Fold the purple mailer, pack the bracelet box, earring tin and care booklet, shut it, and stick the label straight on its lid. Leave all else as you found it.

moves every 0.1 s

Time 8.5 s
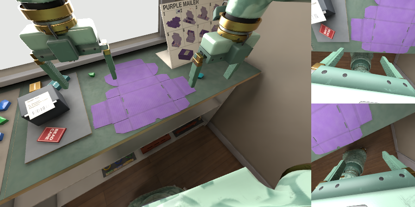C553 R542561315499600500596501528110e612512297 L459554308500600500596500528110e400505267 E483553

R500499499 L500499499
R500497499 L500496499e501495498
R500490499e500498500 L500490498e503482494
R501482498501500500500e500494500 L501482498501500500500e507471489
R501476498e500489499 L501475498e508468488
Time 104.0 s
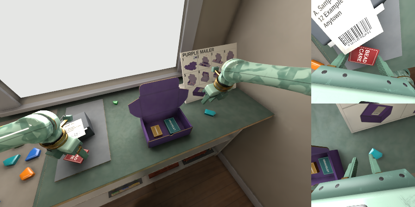C546 R568608357492596525594500533034e614539286 L420625298500600500598500479079e367560249 E500546

L536467507500496500500
L551475510500494500500
L560482511500493499500
L563485512500493499500
L563486513500493500500
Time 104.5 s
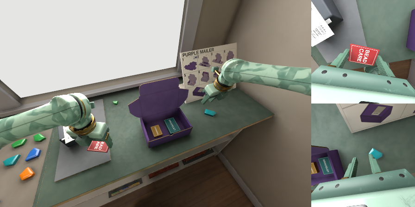C546 R568608357492597525594500533034e614539286 L446614302500600500599500490079e381568272 E500546

L563489515500492500500
L563492518500491499500e553501546
L561496521500491499500e555502537
L559499524500490499500e556502530
L558502528501490499500e556502524
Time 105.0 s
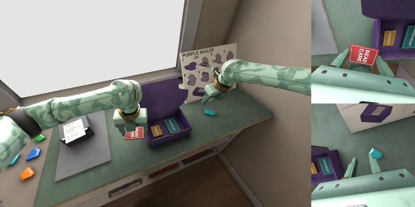C546 R568608357492596525594500533034e614539286 L479611313499600499600501506079e411568297 E500546

L558504530501489498500e557503518
L557505530501489498500e558503513
L556505530501489499500e560501508
L556506530501489499500e563499502
L552509528501490499500e561499496
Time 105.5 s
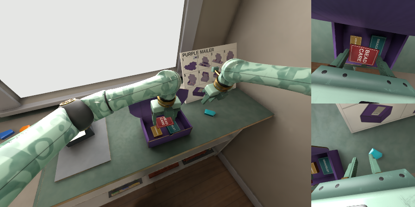C546 R568608357492596525594500533034e614539286 L514614331499600499596501527079e445567303 E500546

L536523519501493498500
L518535509
L505536504501499499500
L500529501
L498517500
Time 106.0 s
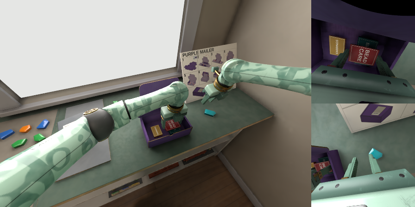C546 R568608357492597525594500533034e614539286 L521628335500600500595500532079e459572298 E500546

hold
hold
hold
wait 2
L500500499500500500510
hold
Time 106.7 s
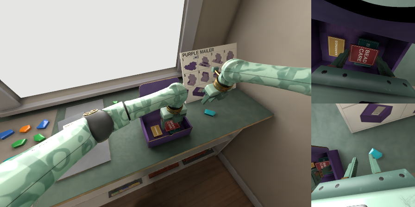C546 R568608357491597525594500533034e614539286 L521629335500600500595500532089e459573298 E500546

hold
hold
L500494500
L500483500
L499475500
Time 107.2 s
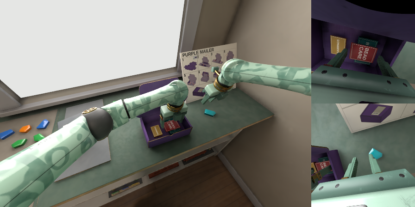C546 R568608357491597525594500533034e614539286 L521625335500600500595500532089e459572298 E500546

L499471500
L499472500
L500477499
L500485499
L500493500
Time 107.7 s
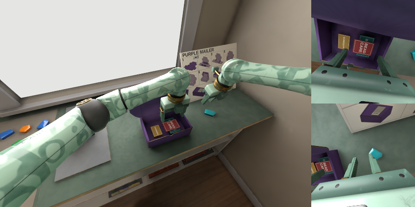C546 R568608357491597525594500533034e614539286 L521613335500600500595500532089e457566301 E500546

L500498500
hold
hold
B500498502
B499491510
B499481520
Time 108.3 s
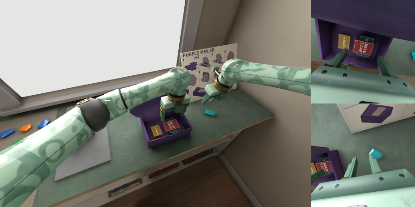C546 R568608357492597525594500533034e614539286 L521613335500600500595500532089e458565301 E500546

B499472529
B498464537
B498458544
B498453549
B499451552
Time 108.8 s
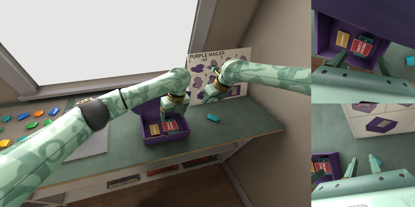C546 R568608357492597525594500533034e614539286 L521613335500600500595500532089e458565302 E500546

B499451551
B498453549
B498457545
B499463539
B499471531
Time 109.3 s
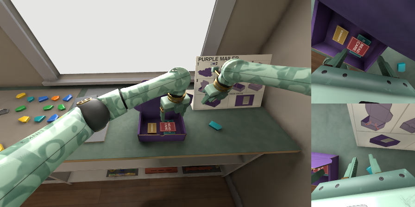C546 R568608357491596525594500533034e613539286 L521613335500600500595500532089e457565302 E500546

L499500500 B499479522
B499489512
hold
hold
hold
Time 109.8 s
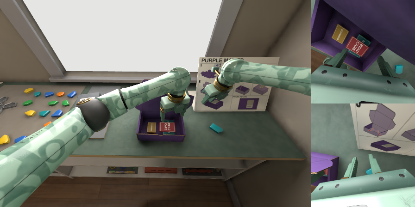C546 R568608357492597525594500533034e614539286 L521613335500600500595500532089e458565302 E500546

hold
hold
hold
hold
R491486500501490504500 L487497500507510495490
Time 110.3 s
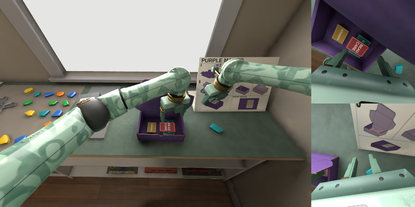C546 R568608357492597525594500533034e614539286 L521613335500600500595500532089e457565301 E500546

R482473501503479509503 L474494500515521489478
R476465501503473511500 L466492500518525486500
R475463500503471512500 L465491499518526486489
R473462500504470513500 L466491499519527485500
R469462500504470513500 L467492499519528485489
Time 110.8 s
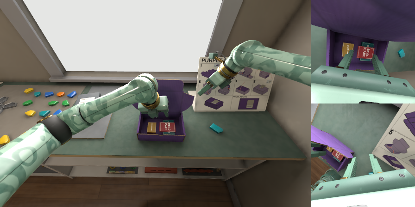C546 R556590357461590519566513574037e614539285 L505609335531592525595473483056e423579295 E500546

R459461500503470512500 L466491501519528486500
R451462500503471512500 L465491504520528486488e450519459
R444467500503475511503 L466491507520528485500
R440473500503480509500 L467491509519528485489
R439482500502483507500e457497521 L467492512519528486500
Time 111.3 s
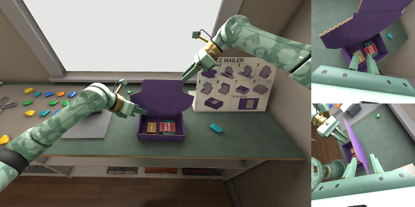C546 R529571358439579499519516597040e598538297 L487604337568568527561467428022e398587276 E500546

R442493499502486506496e457502519 L466492515520528485489
R453512497e469512512 L466491516520528485500e499507493
R466528496501498501500 L468491516519527485489
R477528496500500501500 L472492521518526486500
R484521497500501501476 L475492528517524487500
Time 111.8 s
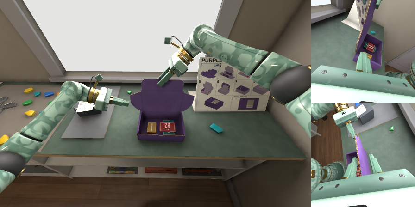C546 R505578357435576491505515599036e583543303 L469599347592539504510488401000e398588276 E500546

R491512498 L490494533512516491500
R497504498501500500488 L508497537506507497500
R500499491507500499500 L522499526
R501498482514500499500 L527499510
R501498483512500499500 L519500500
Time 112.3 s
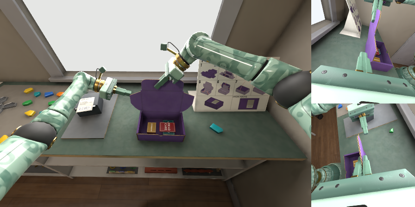C546 R502581353435576500506505600002e588545301 L472598362595530494494499400000e415580292 E500546

R500499492
L501500500
L500500500500500500500
hold
L501499487498500500500
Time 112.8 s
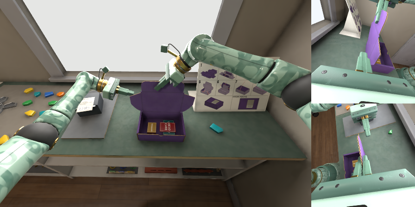C546 R503581351436577503506501600002e591545300 L474598361595531495495499400000e415580292 E500546

L501498473496500500520
L503497472496500500500
L507498481498500500537
R501500500500500500500 L513499490
L517499494500501500507
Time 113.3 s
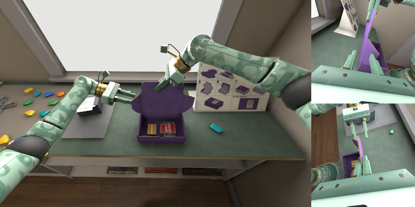C546 R503581351436576502504501600002e590546300 L477597351595531494495494400040e409587284 E500546

L521499496
L522499496500500499494
L522499498
L521499500500500500484
L520499503
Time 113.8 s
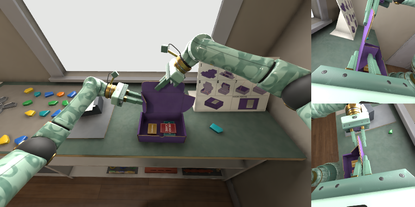C546 R503581351436577503505501600002e591545300 L488597350595531493494494400027e414589285 E500546

L518500504501500500485
L514500504
L509500503500499500488
L503499501
L501499500
L501499499
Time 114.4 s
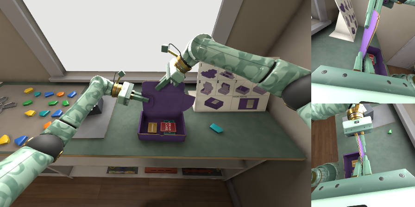C546 R503581352436577503505500600002e591545300 L493597351595531492494495400006e418588287 E500546

hold
hold
hold
R498500498500500500516
hold
hold
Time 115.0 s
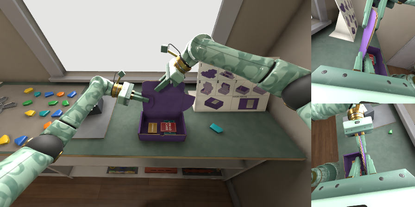C546 R503581351436577503505500600018e591545300 L494597351595531493494495400006e417589287 E500546

hold
R504495500 L499500500
R513484502498500500500 L499501500
R525474504497500501500
R537468506497500502500 L500501499
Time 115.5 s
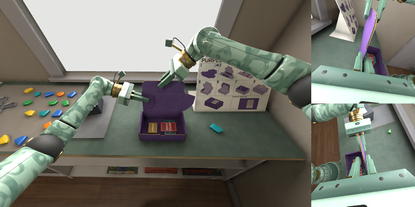C546 R508575352435576501505503600018e593543299 L494598351595531493495495400006e418589287 E500546

R548473506498499503494e524489488
R557489506500499506500e531500483
R561507507501500508496
R560521508502500510500
R553532508502500511493
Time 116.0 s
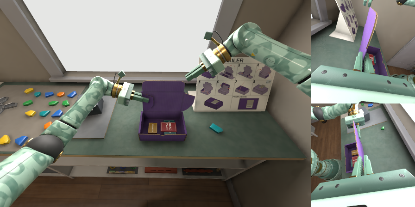C546 R538573356426567501504503600007e609546290 L493598351595531493495495400006e417589287 E500546

R541544507502501510500
R525551505501501508500e501541489
R505550499501500505500e494540493
R492545495
R488534494
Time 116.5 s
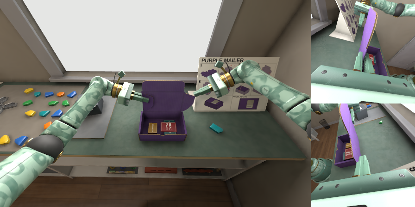C546 R549598357418557503504501600000e610565284 L493598351595531493495494400006e417589287 E500546

R490523495
R495510498500500500500
hold
R500499500
hold
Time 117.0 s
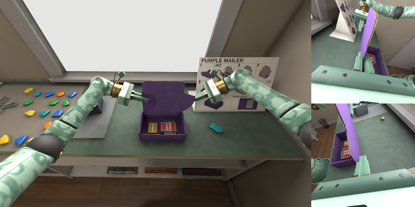C546 R546604356418557503504501600000e608568284 L493598351595531493495495400006e418589287 E500546

R499500495 L500501499501500500500
R498499485500499500500 L500501497504500500500
R496498480500499500520 L500501496505500500500
R493499483 L500501497
R489499489500499501540 L500501499501500500500
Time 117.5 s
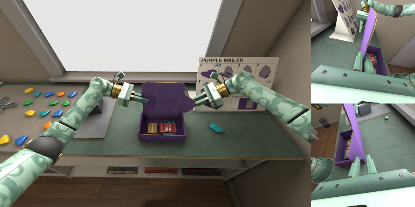C546 R545604350418558503503501600020e613569280 L493598350595531493493499400006e417590286 E500546

R484500493
R481500495501500500506 L500501500502497501500
R478500495504500500500 L500501497504498501500
R477500494508500500494 L500502494508499500500
R478502493514500500500e505505493 L500503490515499500500
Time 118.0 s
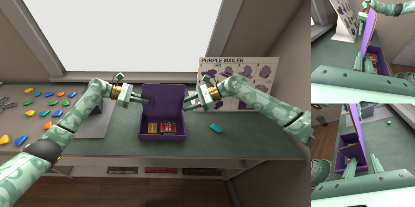C546 R534604346418557507503492600040e612571279 L493598348595531497494508401006e416591284 E500546

R482503491520500500500 L500504486521499500500
R491504489524500500500 L501507482525500500500
R497505487527500501500 L501509481527500500500
R499507487528500501500 L500511481527500500500
R508500487523500500500 L500511484523501501500
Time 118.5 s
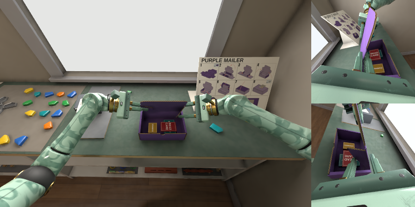C546 R530607340419549532502447585040e619576267 L493601339595527512496553416006e413602269 E500546

R529484484512501499500 L500507491512501501500
R537470488502503495500
R521465505496507487500
R501463520494511479503
R481467519493514475500 L499502499
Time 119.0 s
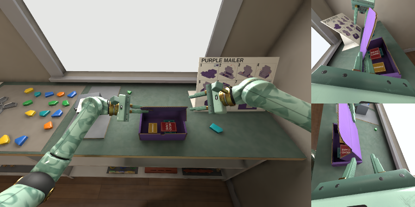C546 R540593340433562540500446584043e626564265 L493602338595527514495559419006e413605266 E500546

R467472510493516473500
R457475503494517472500
R451477497494517472500
R451480493495516474500
R457485491496513478503
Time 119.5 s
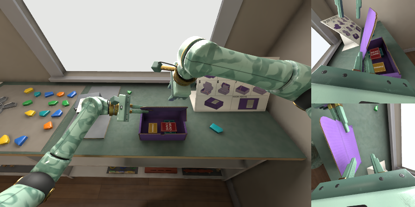C546 R515579340489590543501457590043e595544299 L493602338595527513495559419006e414605265 E500546

R466494489497509485500
R475504487498504493500
R485507490499501498500
R494504496
hold
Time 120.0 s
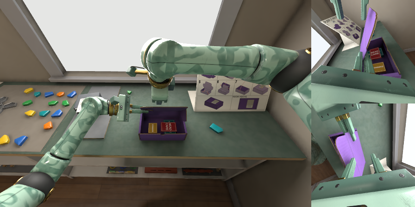C546 R505580336501591541502459591046e576535305 L493602338595527513495559419006e413605265 E500546

R500500499
hold
R500503492 L500503498502500500500
R500509481499499500500 L500504497504500500500
R500517476 L500505496505500501500
R500525477 L499505496506500501500
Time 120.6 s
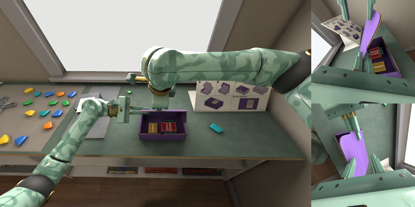C546 R505584330500591541502459591045e577536305 L493603337595526515495563423006e414606263 E500546

R500532482 L499505497506500500500
R500538490 L499504498506499499500
R500538498 L500504497507499499500
R500533505 L500505496509499499500
R500527509 L500506495510500499500
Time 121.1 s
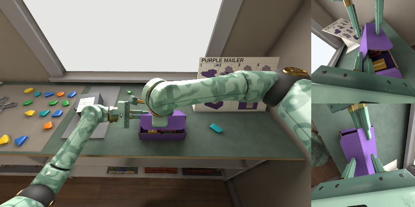C546 R505599326500591540502460591046e577546305 L493605335595524519494574433006e416609258 E500546

R501522511 L501507494511500499500
R501518509 L501509493512500500500
R501514505 L501511492514501500500
R500513501 L501512492514501500500
R500513498501500500508 L500513493514501500500
